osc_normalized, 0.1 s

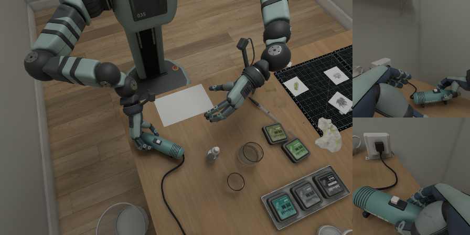R 596 -160 50, 45 51 -73, 68 -73 -9, 35, tips 12 20 104, 17 67 106, 3 68 105, -10 70 102. L 598 31 201, -35 -68 -65, -83 55 -12, 81, tips 12 10 103, 18 -89 104, 3 -89 105, -11 -90 102. Camera 804 -156 668, -38 15 -91, 37 93 0

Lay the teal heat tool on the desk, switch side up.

[-0.002, 0.001, -0.009, -0.009, -0.001, -0.005, 0.50, 0.000, 0.000, 0.000, 0.000, 0.000, 0.000, 0.000, 0.000, 0.000, 0.000, 0.000, 0.000, 0.000, 0.000, 0.000, 0.000, 0.000, 0.000, -1.00, 0.000, 0.000, 0.000, 0.000, 0.000, 0.000, 0.000, 0.000, 0.000, 0.000, 0.000, 0.000]
